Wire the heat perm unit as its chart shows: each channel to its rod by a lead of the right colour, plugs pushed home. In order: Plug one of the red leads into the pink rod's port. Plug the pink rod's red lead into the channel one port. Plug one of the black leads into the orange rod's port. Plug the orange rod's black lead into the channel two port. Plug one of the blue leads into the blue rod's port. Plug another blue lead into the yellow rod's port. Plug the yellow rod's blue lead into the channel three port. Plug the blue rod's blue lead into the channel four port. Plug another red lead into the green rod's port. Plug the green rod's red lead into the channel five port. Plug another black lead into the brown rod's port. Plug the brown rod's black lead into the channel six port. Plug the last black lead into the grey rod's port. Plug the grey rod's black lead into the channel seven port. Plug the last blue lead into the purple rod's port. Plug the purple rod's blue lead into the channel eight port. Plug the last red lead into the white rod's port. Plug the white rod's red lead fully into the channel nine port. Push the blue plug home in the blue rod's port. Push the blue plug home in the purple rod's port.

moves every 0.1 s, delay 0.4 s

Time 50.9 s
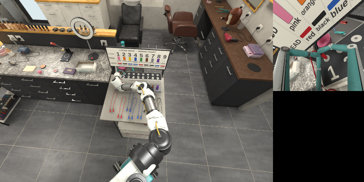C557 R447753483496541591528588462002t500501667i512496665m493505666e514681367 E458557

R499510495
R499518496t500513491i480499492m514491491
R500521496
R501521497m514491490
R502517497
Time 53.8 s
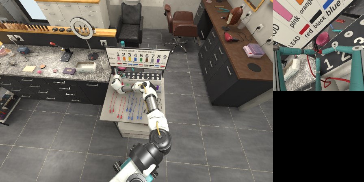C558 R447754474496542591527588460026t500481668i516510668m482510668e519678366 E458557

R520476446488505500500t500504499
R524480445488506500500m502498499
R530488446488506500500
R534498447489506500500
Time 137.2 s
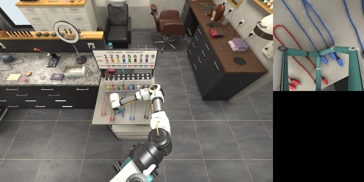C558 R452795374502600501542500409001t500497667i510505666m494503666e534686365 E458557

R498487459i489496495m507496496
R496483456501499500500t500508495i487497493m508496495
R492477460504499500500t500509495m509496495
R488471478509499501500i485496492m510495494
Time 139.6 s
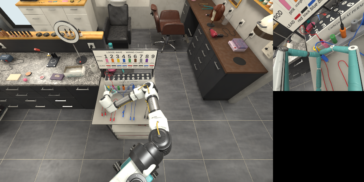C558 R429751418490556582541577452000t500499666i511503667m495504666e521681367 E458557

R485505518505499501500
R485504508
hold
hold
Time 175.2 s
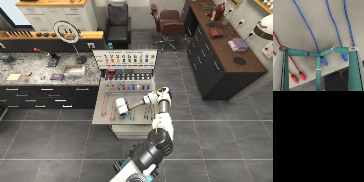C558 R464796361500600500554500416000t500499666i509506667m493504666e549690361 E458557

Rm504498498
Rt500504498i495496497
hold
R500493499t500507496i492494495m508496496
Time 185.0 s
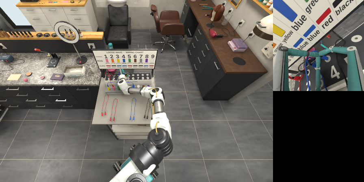C557 R458753477490540591530588464000t500498666i507503666m494502666e536693364 E458557

R499505499
R499503499
R499503499
hold
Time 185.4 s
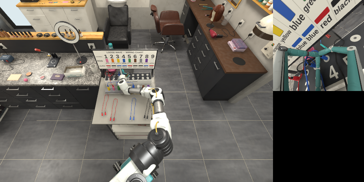C557 R459753477490541591530588464000t500498666i507502666m494501666e536693364 E458557

hold
hold
hold
R500502498t500514491
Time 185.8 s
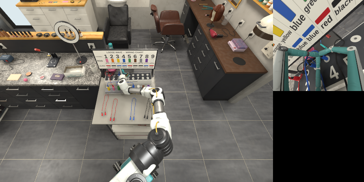C557 R459753477490541591530588464000t500498666i507503666m494502666e537692364 E458557

R500500498t500507495i490496494m509496494
Rt500494499i501502499m498502499
R500500497t500484501i508506501m491507501
R501499495t500483502i509507502m490508502
R501498492t500486503i508509503
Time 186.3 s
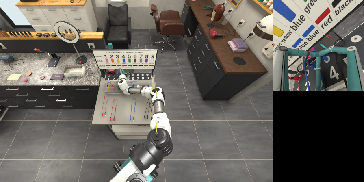C557 R458753476490541591530588464000t500498666i507503666m494502666e537692363 E458557

R502498489t500492501i507509503
R503498487t500495501i506509503
R508498486i505509503
R513497487t500501499i498503500m502499499
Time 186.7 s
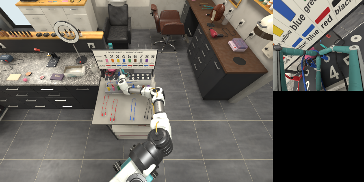C558 R459753475490541591530588464016t500484667i512504665m487508667e538692362 E458557

R521495488t500505498i493500497m505497498
R526491489t500506497i493499495m506496497
R525482488t500506498i494498496m506497497
R517473489t500499502i505503502m495503502
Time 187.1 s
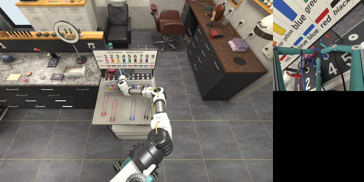C558 R459752472490541591530588464026t500478667i517506668m484509667e540692362 E458557

R509463486499500500500e521479502
R504457479498500499500m494503503e521476502
R497460465495499497500i502501501
R491469452493498496500
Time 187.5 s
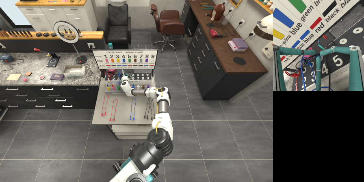C558 R466750469490540591530588464012t500484665i509505664m491506664e548689361 E458557

R485478444491497495500
R483484441490497494500
R481489440489497494500
R479496440489497494500
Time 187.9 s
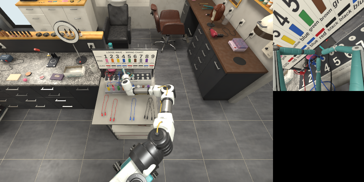C558 R469738462490543590531587462024t500481667i515509667m484509667e556682361 E458557

R476505442489497495500
R472512445489497495500
R471520448490497496500e477507505
R469526451491496496500
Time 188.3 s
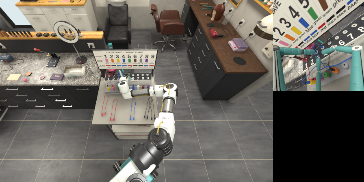C558 R463732443489553584537581454024t500481667i515509667m484509668e558678362 E458557

R469530453491496496500
R469531454491497496500
R468532456490497496500
R466532457490496496500
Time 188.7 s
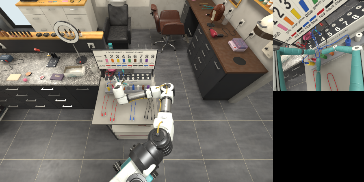C558 R454737424489564576544572446024t500481667i515509667m484509668e552680363 E458557

R465533460490496496500
R463535462490495496500
R462537466489495496500
R460537468488494497500
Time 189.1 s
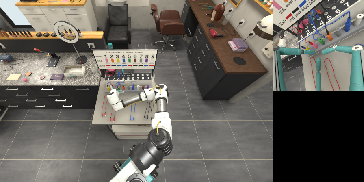C558 R444748408489572569549564441024t500481667i515509667m484509668e541685364 E458557

R460537470488494497500
R460536470488494497500
R462534472489495497500
R467529476491496497500
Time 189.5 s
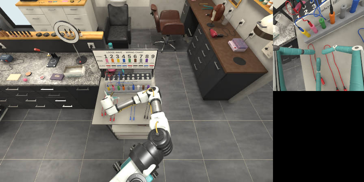C558 R432761395490580559555554436024t500481667i515509667m484509668e528692363 E458557

R478519484494497498500
R490509491
hold
hold
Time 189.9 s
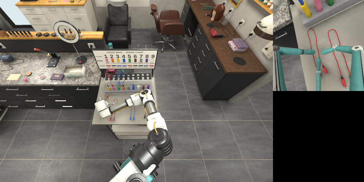C558 R418775384490588546562542434024t500481667i515509667m484509668e515697360 E458557

hold
hold
hold
R501505494493499499500
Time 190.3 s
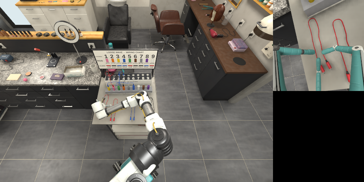C557 R413780380490591541564537433024t500481667i515509667m484509668e510699359 E458557

R502511489486497498500
R502515486480496497500
R502516485478496496500
R502516484478496496500
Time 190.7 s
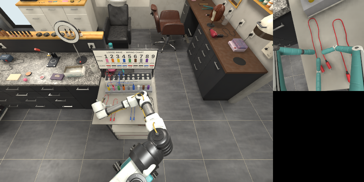C557 R413780380490591541564537433024t500481667i515509667m484509668e510699359 E458557

R502516484479496496500
R501517486482497497500
R501517489486498498500t500502500i498499500m502499500
R500516492490499499500t500505500i496498500m504498500
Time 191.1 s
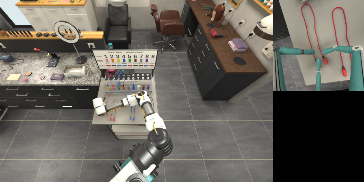C558 R414786374493598520568519429024t500481667i516509667m484509668e510698359 E458557

R501513495i496498500m504497500
R500508497498499499500t500505500i496497500m504497500
Rt500505500i496497500m504498500
R500500498501500498500t500505500i500500501m500501500
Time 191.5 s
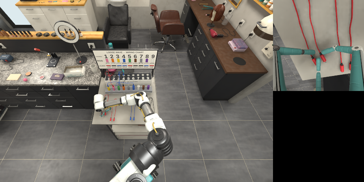C558 R415793369496600499571502430022t500483667i514508667m485509668e507699358 E458557

R501500499501500498500t500504501i501501500
R501500499502500497500t500505501
R501500499502500497500t500505501
Rt500505500
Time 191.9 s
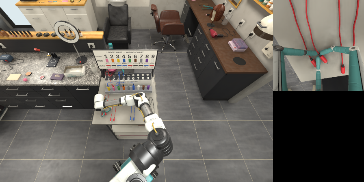C558 R415795368497600496572499430010t500490667i510505668m489506668e505700357 E458557

Rt500505500
R500500498500500499500t500501500
Rt500502499i496497498m504497498
Rt500504497i492495496m507496496
